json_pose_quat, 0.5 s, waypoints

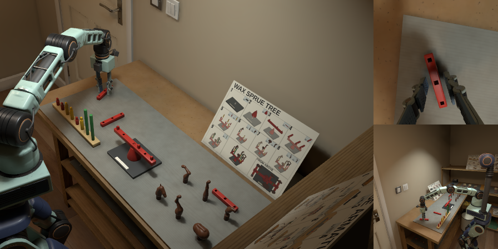R 523 475 36, 1 -1 -100, 56 -83 1, 37. Base. Camera -69 -1048 1164, 45 63 -63, 85 -53 8
{"arm": {"position": [0.523, 0.475, 0.036], "rotation": [0.004, 0.956, 0.294, 0.004], "gripper": 0.037}, "base": [0.000, 0.000, 0.000]}

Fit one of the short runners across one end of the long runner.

{"arm": {"rotation": [0.004, 0.956, 0.293, 0.005], "gripper": 0.000}}
